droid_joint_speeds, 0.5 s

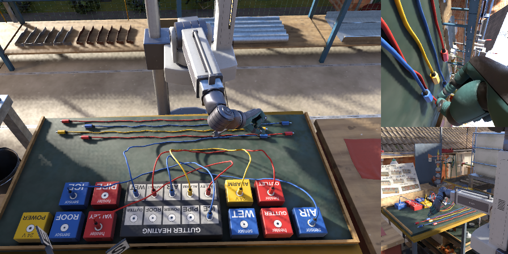R joints -8 90 33 59 -102 -165, 514 247 56, 31 73 -60, -93 36 -4, 0, tips 15 46 120, 18 56 121, 7 33 72, -8 29 67, -17 31 59. Torso joints 575. Base. Camera 1138 -63 849, -64 4 -77, 6 100 0

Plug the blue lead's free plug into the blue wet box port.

[-0.01, 0.06, -0.008, 0.01, 0.01, 0.08, 0.94, 0.001, -0.025, 0.001, -0.002, 0.017, 0.005, 0.000, 0.000, -0.004, 0.000, 0.000, 0.000, 0.000, 0.001, 0.001, 0.000, 0.000, 0.000, 0.000]
